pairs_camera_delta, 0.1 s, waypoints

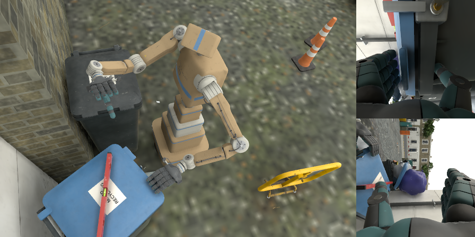R -354 -73 1284, 45 78 -44, 8 -52 -85, 156, tips 0 -96 181, 43 93 184, 14 93 184, -14 93 184, -43 93 184. L -140 405 1470, -80 51 -33, -8 46 89, 98, tips 0 63 180, 43 -61 184, 14 -61 184, -14 -61 184, -43 -61 184. Camera 2499, 11 -48 -87

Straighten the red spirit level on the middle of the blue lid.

R: position x=-1 y=+1 z=+0 rotation rx=-0.2 ry=+0.0 rz=+0.0 thumb thumb_x=+0 thumb_y=-1 thumb_z=+0 index index_x=+0 index_y=+0 index_z=+0 middle middle_x=+0 middle_y=+0 middle_z=+0 ring ring_x=+0 ring_y=+0 ring_z=+0 little little_x=+0 little_y=+0 little_z=+0 | L: position x=+0 y=+1 z=+1 rotation rx=-0.3 ry=-0.2 rz=+0.1 grip=-7 thumb thumb_x=+0 thumb_y=-9 thumb_z=+0 index index_x=+0 index_y=-2 index_z=+0 middle middle_x=+0 middle_y=-2 middle_z=+0 ring ring_x=+0 ring_y=-2 ring_z=+0 little little_x=+0 little_y=-2 little_z=+0
